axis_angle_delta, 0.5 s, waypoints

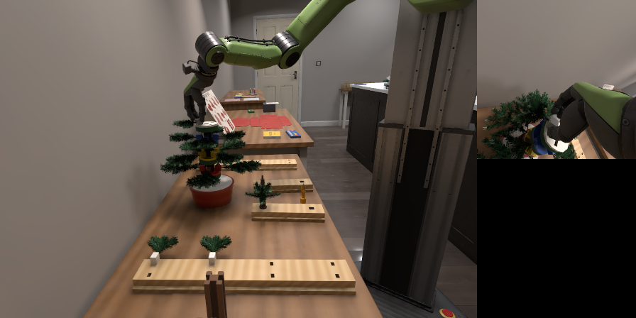R 419 -559 1030, -11 -1 -99, -19 -98 3, 25, tips 15 27 125, 24 67 125, 6 66 125, -10 40 65. Base. Camera 984 81 1170, -72 -61 -32, -63 77 -5

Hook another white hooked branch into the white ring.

position: 1.1 -0.3 3.4; rotation: -0.62 -0.63 0.47 4.7; gripper: 2.7; thumb: 0.0 -0.1 0.0; index: 0.0 0.1 0.0; middle: 0.0 0.1 0.0; ring: 0.0 0.0 0.1
base: 0.0 0.0 0.0
